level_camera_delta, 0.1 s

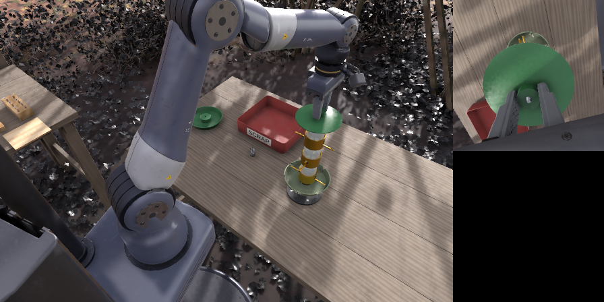R 219 526 650, 0 100 0, -66 0 -76, 27. Base. Camera 881, -4 71 70, 100 6 0

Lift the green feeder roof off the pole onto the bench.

R501476501500500500484 B500500500
